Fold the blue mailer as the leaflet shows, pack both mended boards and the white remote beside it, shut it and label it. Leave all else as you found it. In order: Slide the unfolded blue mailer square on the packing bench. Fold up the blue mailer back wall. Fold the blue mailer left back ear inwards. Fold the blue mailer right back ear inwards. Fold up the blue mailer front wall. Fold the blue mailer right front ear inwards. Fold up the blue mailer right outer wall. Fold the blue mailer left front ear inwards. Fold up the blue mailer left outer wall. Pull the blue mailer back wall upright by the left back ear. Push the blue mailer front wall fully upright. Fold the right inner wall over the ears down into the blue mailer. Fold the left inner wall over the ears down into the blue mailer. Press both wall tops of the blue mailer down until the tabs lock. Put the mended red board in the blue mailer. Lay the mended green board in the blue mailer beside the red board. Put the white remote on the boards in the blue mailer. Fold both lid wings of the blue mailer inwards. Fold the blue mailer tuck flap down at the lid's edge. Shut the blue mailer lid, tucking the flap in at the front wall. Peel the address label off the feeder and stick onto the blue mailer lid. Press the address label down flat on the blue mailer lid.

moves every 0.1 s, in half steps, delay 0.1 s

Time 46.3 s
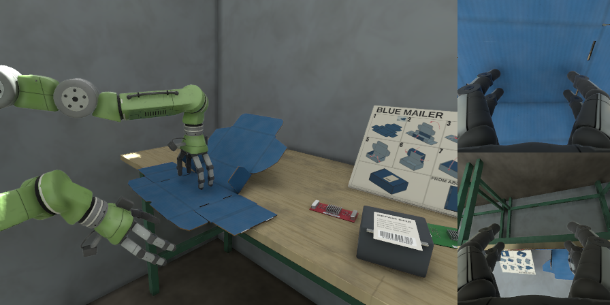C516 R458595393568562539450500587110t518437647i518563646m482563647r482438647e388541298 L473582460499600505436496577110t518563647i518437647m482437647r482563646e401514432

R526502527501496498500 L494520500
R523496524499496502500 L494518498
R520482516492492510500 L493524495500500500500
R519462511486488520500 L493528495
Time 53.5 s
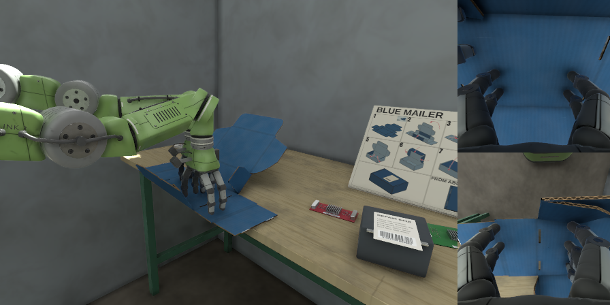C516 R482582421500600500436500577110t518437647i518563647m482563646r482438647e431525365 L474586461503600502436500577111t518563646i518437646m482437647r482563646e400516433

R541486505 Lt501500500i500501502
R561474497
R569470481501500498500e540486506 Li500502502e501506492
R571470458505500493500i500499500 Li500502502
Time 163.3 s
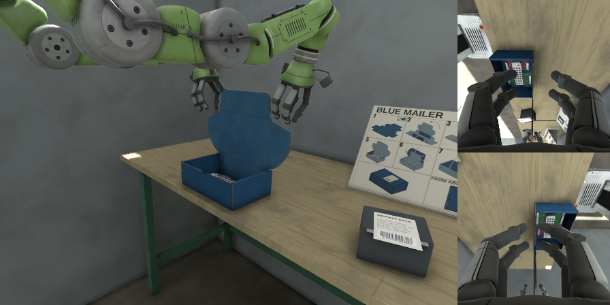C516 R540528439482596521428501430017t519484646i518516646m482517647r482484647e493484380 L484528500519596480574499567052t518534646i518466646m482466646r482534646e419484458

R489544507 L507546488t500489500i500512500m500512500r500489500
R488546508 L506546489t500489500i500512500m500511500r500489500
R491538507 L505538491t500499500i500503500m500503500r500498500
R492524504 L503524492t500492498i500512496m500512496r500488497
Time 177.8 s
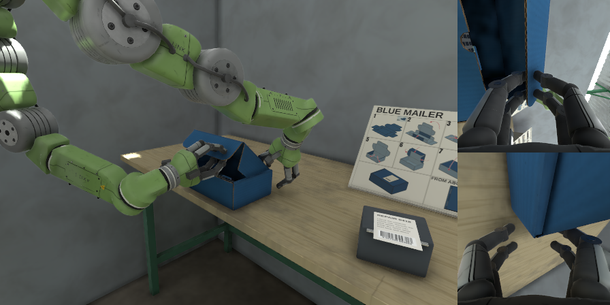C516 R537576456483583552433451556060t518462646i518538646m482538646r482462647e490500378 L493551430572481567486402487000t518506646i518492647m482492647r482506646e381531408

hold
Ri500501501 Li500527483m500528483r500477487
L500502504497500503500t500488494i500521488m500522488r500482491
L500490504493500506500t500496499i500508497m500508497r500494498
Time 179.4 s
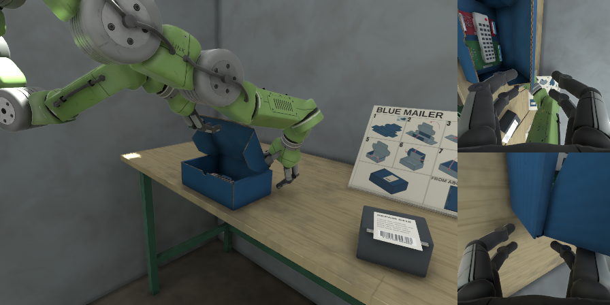C516 R537577456483584552433451556060t518462646i518538646m482538646r482462647e490500378 L493522430563550559536413535061t518539646i518462647m482462647r482538647e380519408

L555432548457500548500t500514500i500485500m500485500r500515500
L552456549454502549500
L548486548452502548500
L545514545455500547500
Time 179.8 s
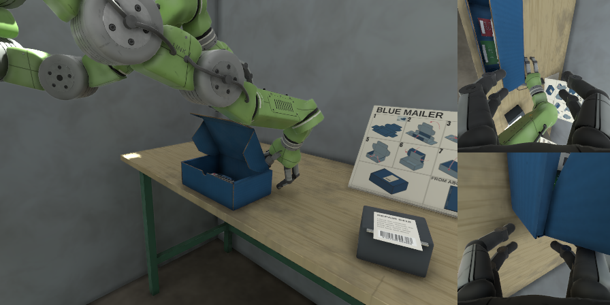C516 R537577456483584552433451556060t518462646i518538646m482538646r482462647e490500378 L504512440540583538561445557094t518555647i518445647m482445647r482555647e409502411

L542532541457500546500i500499500
L534536534461500541500
L528532528467500532500
L514520514480500518500
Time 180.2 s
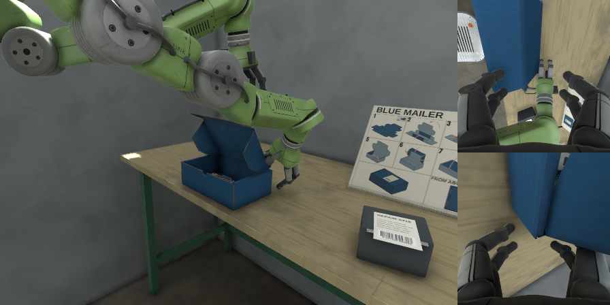C516 R537577456483584552433451556060t518462646i518538646m482538646r482462647e490501378 L512518448510599511573485567096t518556647i518445647m482445647r482556647e431480423

L501510503
hold
hold
hold
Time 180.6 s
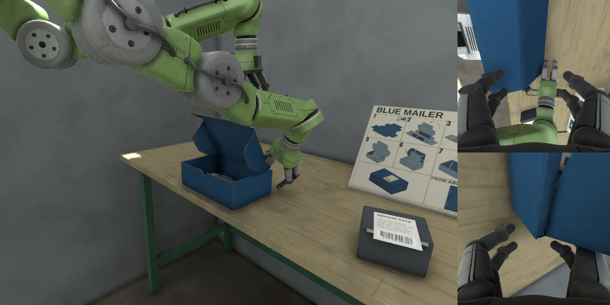C516 R537577456483584552432451556059t518462646i518537646m482538646r482462647e490501377 L513520449505600505573493568096t518556647i518444647m482445647r482556647e436474427

hold
L500502500
Ri500500501
Ri500501501 L496500499
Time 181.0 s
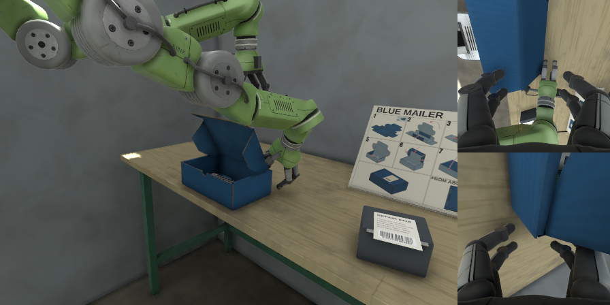C516 R537577456483584552432451555059t518462646i518537646m482538646r482462647e490501378 L514520449505600505573493568096t518556647i518444647m482445647r482556647e436474427

Ri500501500
hold
hold
L496518499494500504500
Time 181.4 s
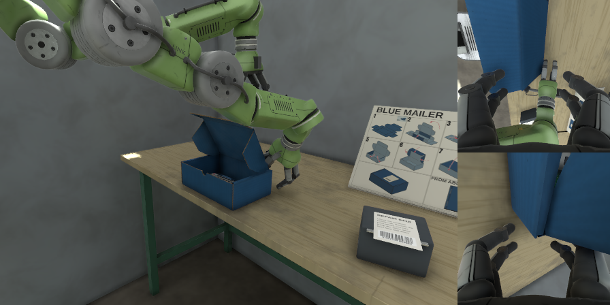C516 R537577456483584552432451555059t518462646i518537647m482538646r482462647e490501378 L513521449505600505573492568096t518556647i518444647m482445647r482556647e436475427

L495536496493500508500
Ri500501500 L488544491493500508500
L483540487
L478536485497500501500
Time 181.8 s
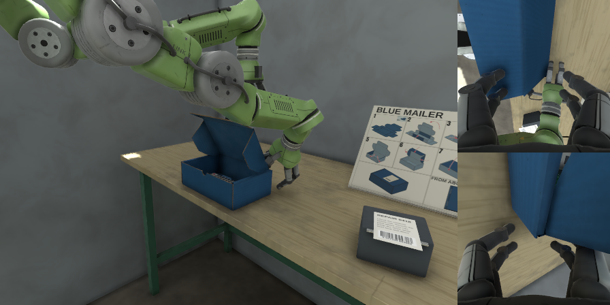C516 R537577456483584552432451555060t518462646i518538647m482538646r482462647e490501378 L513528447501600501573499568096t518556647i518444647m482444647r482556647e438475427

L475534482
L475534480
L475534480m500501500
L475534480
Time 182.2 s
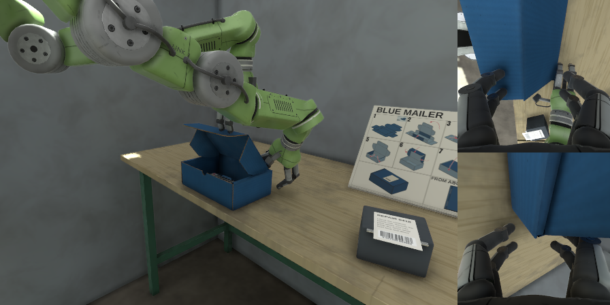C516 R537577456483584552432451555060t518462646i518538647m482538646r482462647e490501378 L508535444500600500573500568096t518556647i518444647m482443647r482556647e434481426

L477534481
L480536484
L483540487
L488542491
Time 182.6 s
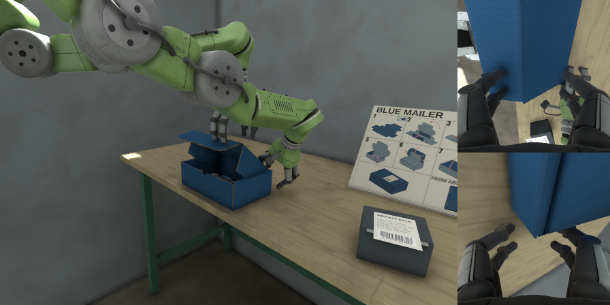C516 R537577456483584552432451555060t518462646i518538647m482538646r482462647e490501378 L504542440500600500574500568096t518556647i518444647m482444647r482556647e429487423

L496542499503500497500
L507536509508500490500
L516528519514500486500i500502500m500503500
L523518525518500481500m500505500
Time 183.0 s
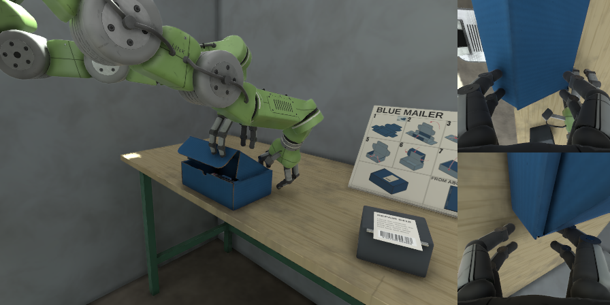C516 R537577456483583552432451555060t518462646i518538647m482538646r482462647e490501378 L505550440504600503573495568101t518556647i518439646m482440646r482556647e427493422

L524510526518500479500i500507501m500508501
L516504519514500486500i500509501m500510501
L507502511507500492500i500511502m500512502
Li500511502m500512502
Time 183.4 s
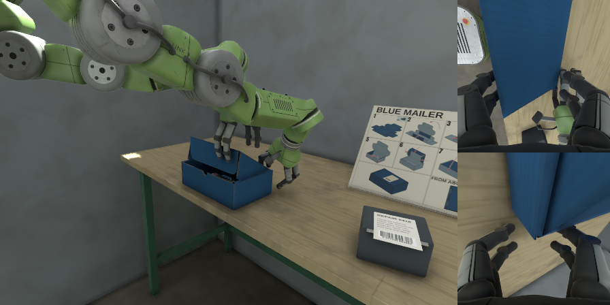C516 R537577456483584552433451556060t518462646i518538647m482538646r482462647e490501378 L509552444513598512572482567102t518556647i518438645m482439645r482556647e425497421

Li500512502m500512502
Li500512502m500512502
Lm500512502
Li500511502
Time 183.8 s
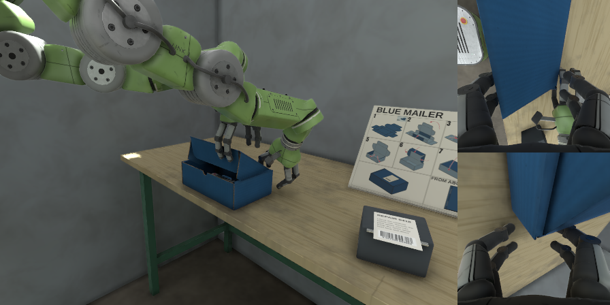C516 R537577456483584552433451556060t518462646i518538647m482538646r482462647e490501378 L509552444513598512572482567098t518556647i518442646m482443646r482556647e425498421

Lm500511502
hold
hold
Lm500506501
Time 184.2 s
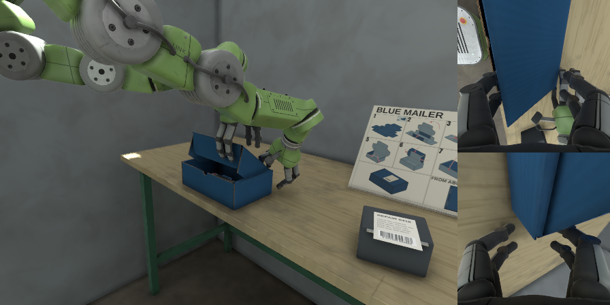C516 R537577457483584552433451556060t518462646i518538647m482538646r482462647e490501378 L509552444514598513572481567092t518556647i518448647m482448647r482556647e425498421

Li500504500m500504501
Li500502500m500503501
L499498502500500500500t500495500i500500499m500500499r500495500
L496502499497498503500t500489500i500498499m500498499r500489500
L495504496493498506500t500487500m500498499r500488500
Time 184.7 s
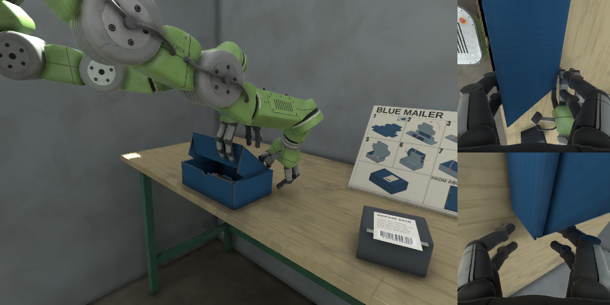C516 R537577457483584552433451556060t518462646i518538647m482538646r482462647e490501378 L509552444514598513572482567091t518555647i518448647m482448648r482555647e425498421

L493504495493500506500t500490500m500499500r500488500
L493502495493500506500t500494500r500495500
L493504495493500506500t500496500r500495500
L495504496493500506500t500506500i500503501m500502500r500499500
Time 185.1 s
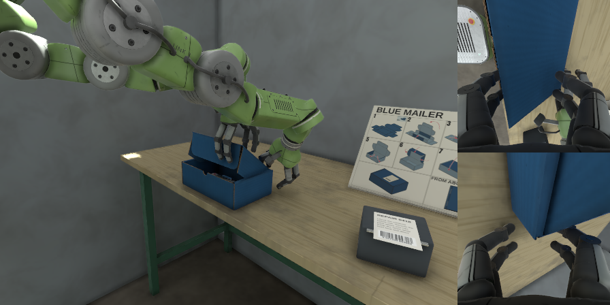C516 R537577457483584552433451556060t518462646i518538647m482538646r482462647e490501378 L508554443509599508573488568081t518542647i518445646m482445646r482542647e427496422

L493504495493500508500t500502500i500514501m500513501r500488499
Ri500501499 L493502495493498508500t500490499i500531499m500530499r500474495
L493502495493498506500t500474495i500547492m500546493r500460487
L493502495496500505500t500475495i500542491m500541491r500463487
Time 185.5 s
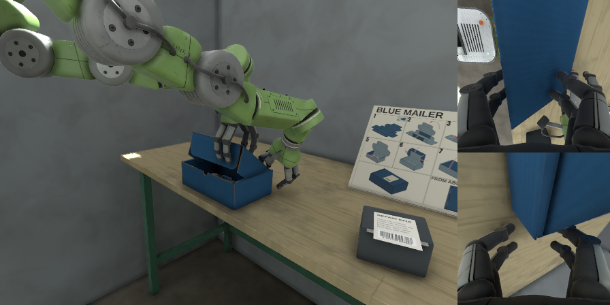C516 R537577457483584552433451556060t518462646i518538647m482538646r482462647e490501378 L507555442503600503573496568073t518542647i518453647m482453647r482535646e429494423

Lt500505501i500496500m500497500r500507501
Ri500500501 Lt501518504i500478504m500480503r500518504
Ri500499501 L492506497497500503500t501521503i500472504m500474504r500521504
Lt501514501i500481501m500483501r500517502
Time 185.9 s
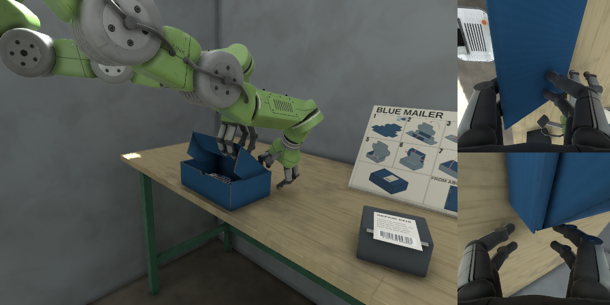C516 R537577456483584552432451555061t518462646i518539646m482538646r482462647e490501378 L506555442501600502573498569047t518533646i518470646m482469646r482531645e430493423

Lt500503500i500489500m500491500r500504500
Lt500496499i500495499r500497499
Li500504500m500502500r500494500
Li500509500m500505500r500496500
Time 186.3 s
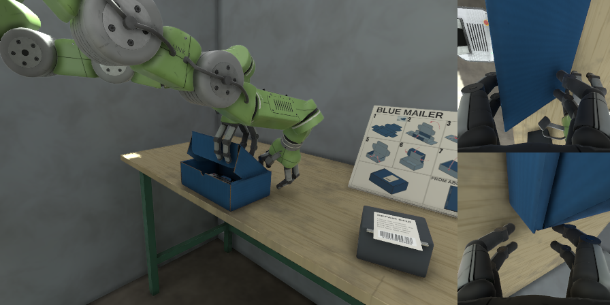C516 R537577456483584552432451555060t518462646i518538647m482538646r482462647e490501378 L506555442501600500573499569077t519543647i518451647m482450647r482544647e430493424

Li500510500m500508500
Li500511500m500509500
Li500510500m500508500
Lt500492499i500511499m500511499r500488498
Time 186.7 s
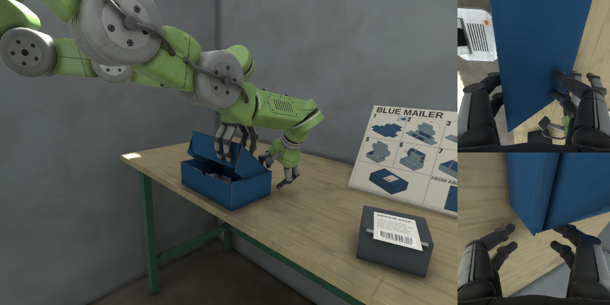C516 R537577456483584552432451555060t518462646i518538647m482538646r482462647e490501378 L506555441501600500573499569067t519540646i518457647m482455647r482540647e430493424

Lt500483498i500521496m500521497r500476495
Lt500481497i500523495m500523496r500472493
Lt500490499i500512498m500512499r500485497
Lt500493500i500505500m500506500r500490499
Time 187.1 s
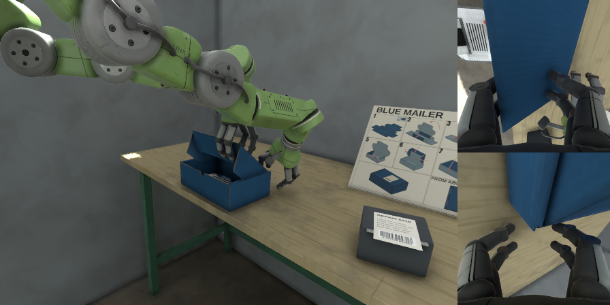C516 R537577456483584552432451555060t518462646i518538647m482538646r482462647e490501378 L507555442501600501573499569040t519528645i518472645m482470645r482527645e430493424

Lt500499501i500497502m500499501r500496501
Lt500500501i500496502m500497501r500499501
Lt500501500i500496500m500497500r500500501
Lt500502500i500496500m500497500r500502501
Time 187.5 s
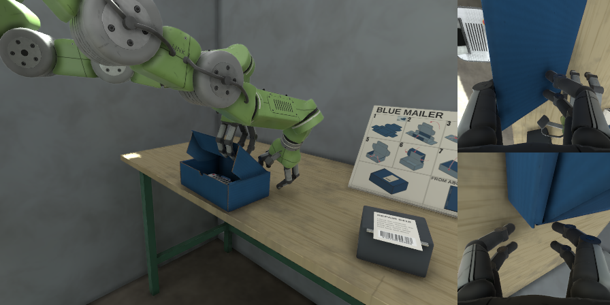C516 R537577456483584552432451555060t518462646i518538647m482538646r482462647e490501378 L507554442501600501573498569038t519526646i518472646m482470646r482525645e430493424

Li500497500m500498500r500503501
Lt500502500i500497500m500498500r500503501
Lm500499500
Lt500502501i500499500m500499500r500502500
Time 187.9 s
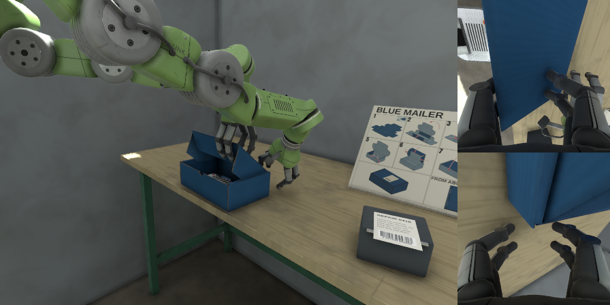C516 R537577456483584552432451555060t518462646i518538647m482538646r482462647e490501378 L506555442501600501573499569046t519528646i518466646m482465646r482528646e430493424

hold
Lt500502501
Li500501500m500501500
Lt500502500i500501500
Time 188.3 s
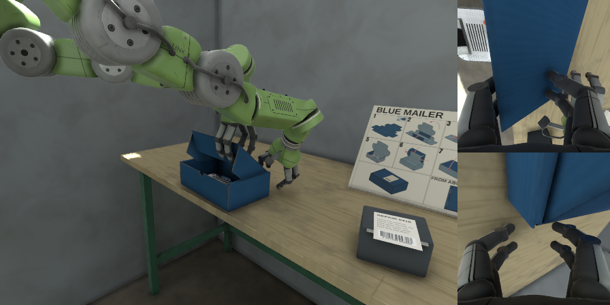C516 R537577456483584552432451555060t518462646i518538647m482538646r482462647e490501378 L506555442501600501573499569049t519529646i518464647m482462647r482529646e430493424

L494504498500500500500t500501500i500501500m500501500
L488508491503500497500t500499500i500501500m500501500
L485514488504500495500t500500501i500499500m500499500r500501500
L483520487505500493500t500501500i500498500m500498500r500501500
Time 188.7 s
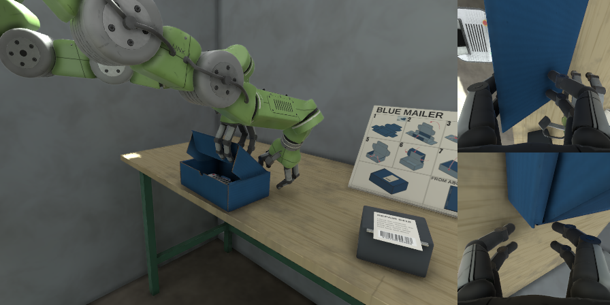C516 R537577456483584552432451555060t518462646i518538647m482538646r482462647e490501378 L506555441502600502573497568051t519530646i518464647m482462647r482531646e429494423

L483522487505500491500t500501500i500498500m500498500r500501500
L485524488505500491500t500502500i500498500m500498500r500502500
L486526491505500491500t500510500i500492499m500492499r500510500
L486528491507500494500t500513500i500490499m500490499r500513500
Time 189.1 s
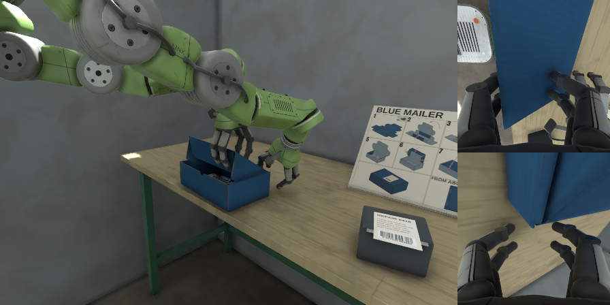C516 R537577456483584552432451555060t518462646i518538647m482538646r482462647e490501378 L504558439509599507572489568058t519534646i518460647m482458647r482534646e422500420

L488528493505500493500t500514500i500491499m500491499r500513500
L491524495504500495500t499510501i500494500m500494500r500510500
L494516498503500497500
L496510499t500493501i500510501m500510501r500490501
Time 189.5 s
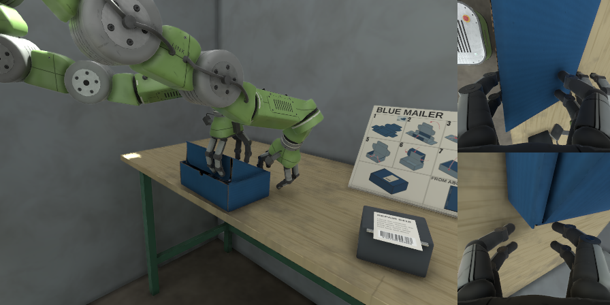C516 R537577456483584552432451555060t518462646i518538647m482538646r482462647e490501378 L502562438514598512572482567083t519548646i518449646m482447646r482547646e417505418

Lt500489500i500512501m500513501r500486500
hold
Lt500490500i500507500m500507500
hold
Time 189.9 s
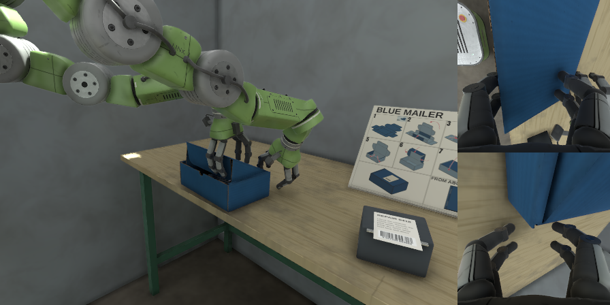C516 R537577456483584552432451555060t518462646i518538647m482538646r482462647e490501378 L503562438515598514571480567074t518546647i518456647m482454647r482545647e417505417

hold
hold
L491512495493500506500
L491518495490500509500
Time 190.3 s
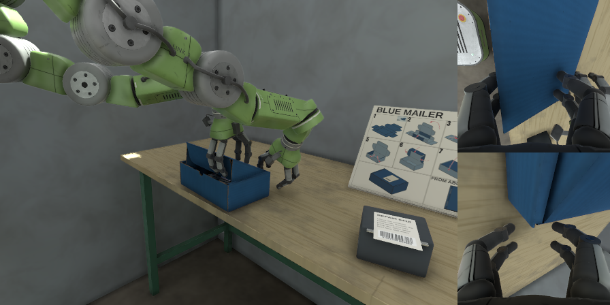C516 R537577456483584552432451555060t518462646i518538647m482538646r482462647e490501378 L503562439515598514571479567072t518545647i518457647m482455647r482544646e416505417

L493520495489500513500
L491522495489500513500
Lt500491499i500508499m500508499r500488499
Lt500493499i500506499m500506499r500490500
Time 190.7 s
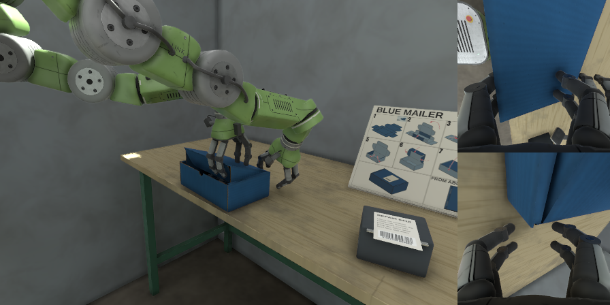C516 R537577456483584552432452555060t518462646i518538647m482538646r482462647e490501378 L502563438511599509572485568070t518543647i518457647m482455647r482544646e419503419

Lt500494500i500503500m500504500r500492501
Lt500495500i500501500m500501500r500493501
L491516495492502510500t500496500i500499500m500500501r500494501
L490514492488502515500t500500501i500496500m500497500r500499501
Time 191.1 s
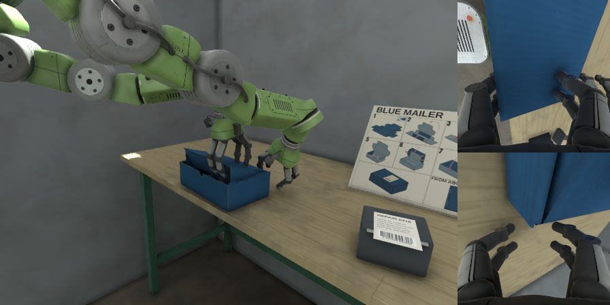C516 R537577456483584552432452555060t518462646i518538647m482538646r482462647e490501378 L502563438511599509572485568070t518544646i518458647m482456647r482544646e419504419

L487512489484500520500t500509501i500488500m500490500r500508502
L484512486484500520500t500514500i500485500m500487500r500513501
L482510485486500516500t500513499i500486499m500488499r500513500
L487512489489500513500t500511499r500511500
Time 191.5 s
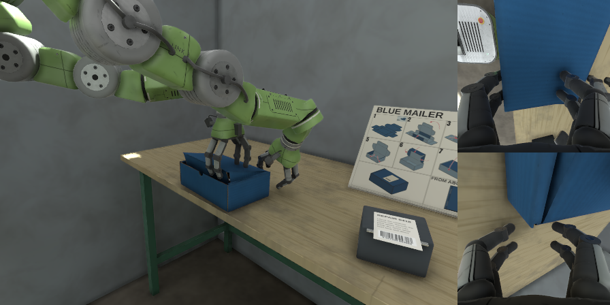C516 R537577456483584552432452555060t518462646i518538647m482538646r482462647e490501378 L500564436504600503573495569089t518553647i518448647m482446647r482552647e422501420

L491514495492500510500t500507499i500497500m500497500r500508500
L494518498493500508500r500506500
L494516498495500509500t500499500
L494516498495500507500t500497501m500501500r500504500
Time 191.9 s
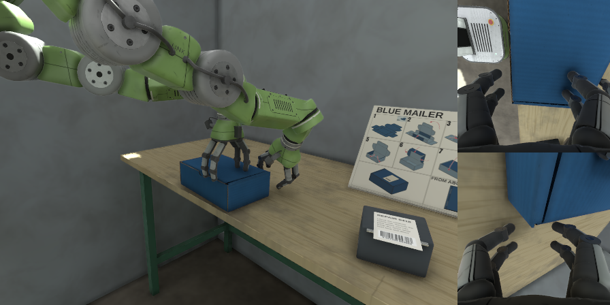C516 R537577456483584552432452555060t518462646i518538647m482538646r482462647e490501378 L499566435498600498573502569108t518564646i518440647m482439647r482561646e424499421

L494516498
L494516498496500505500t500498500
Lr500502501
Lt500496500i500504500m500504500r500495501
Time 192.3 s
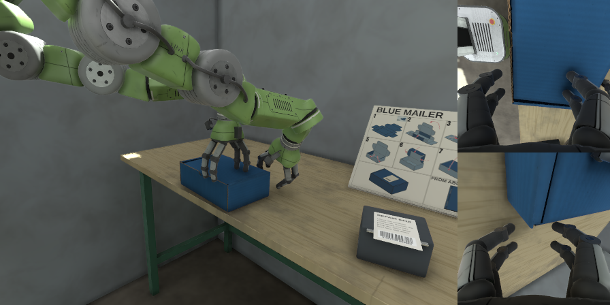C516 R537577456483584552432452555060t518462646i518538647m482538646r482462647e490501378 L499566435498600497573503569105t518561647i518440647m482440647r482562646e424499421

Lt500493501i500510501m500510501r500488502
R502498501t500503500i500497500m500497500r500503500 L494512500t500500501i500499499m500499500r500498500
R509492503t500508500i500492500m500492500r500508500 L492494497t500501500
R517484506t500505500i500496500m500496500r500504500 L492472497t500503499i500494499
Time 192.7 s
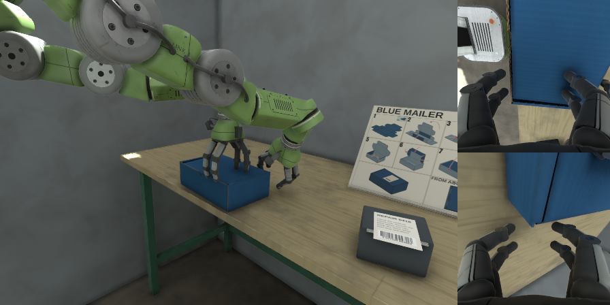C516 R537577456483584552432451555057t518463646i518537647m482537646r482463647e490500378 L499566435498600497573503569098t518558647i518444647m482444647r482560646e424499421

R516462504t500508499i500487498m500487498r500513498 L496452499t500501500
R508438496t500501500i500498500m500498500r500502500 L496446499
R504416489t500504500i500495500m500496500r500505500 L494466498
R503406480502502501500i500496500m500497500r500503500 L494486498
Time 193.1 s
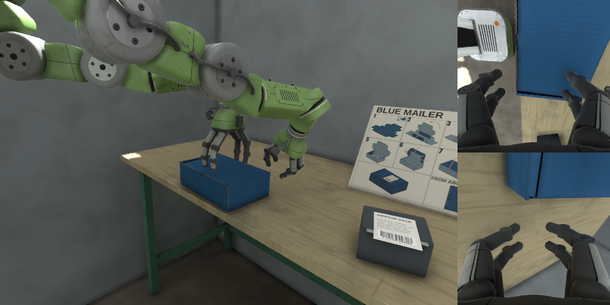C516 R541568457483584552432452555042t518470646i518528646m482528646r482472646e492498378 L499557435496600496573506568105t518560647i518440646m482440647r482560646e425496421

R504418461503506503500t500514496i500479494m500479494r500521494
R501440439507512505500t500501500i500499500m500499500r500501500
R501460411512520507500t500506499i500493498m500493499r500508498
R499470389515526510500t500495502i500510503m500509503r500491503
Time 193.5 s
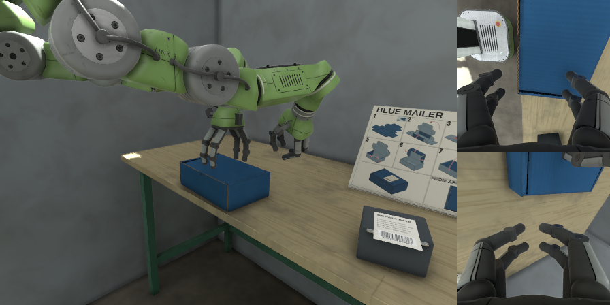C516 R542552447485581556437449558025t518477645i518518644m482519644r482481644e488499371 L498557435495600496573507568105t518560647i518440646m482440647r482560646e425495421

R500476374517530511500
R502482368517532511500
R506490368519534513500
R512496370520536514500i500501500
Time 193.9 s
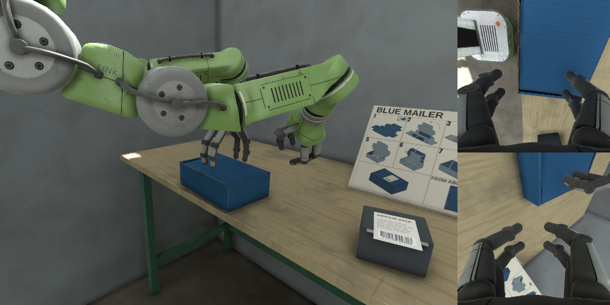C516 R543547422494573568454437563035t518474646i518526647m482525646r482475646e476508353 L498557434495600496573506568105t518560647i518440646m482440647r482560646e425495421

R516504370521536512500
R520510371521538512500
R526514373521538512500
R529520374521538512500
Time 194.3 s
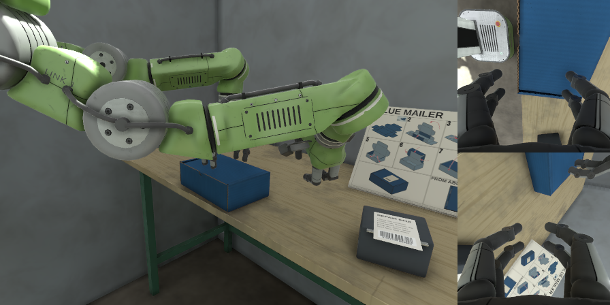C516 R548548395508562578478425562036t518474646i518526647m482526646r482475647e467513340 L498557434495600496573506568105t518560647i518440646m482440647r482560646e425495421

R534528378521538512500
R537534382519538511500
R544542386519538511500
R549546390517536511500
